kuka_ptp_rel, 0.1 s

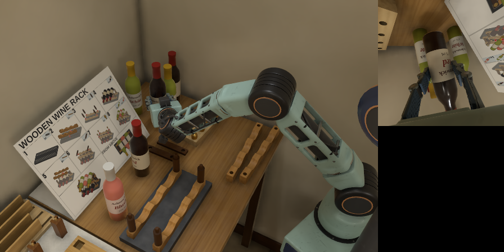R joints -35 39 -10 99 -98 45 -44, 718 115 154, 82 -42 -39, 45 89 0, 57. Torso joints 307. Base. Camera -145 724 1070, 53 -47 -71, -65 -76 0

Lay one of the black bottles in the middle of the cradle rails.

PTP_REL {A1 -0.01, A2 -0.54, A3 0.01, A4 0.07, A5 0.36, A6 -0.03, A7 -0.64}
GRIP(45.2)
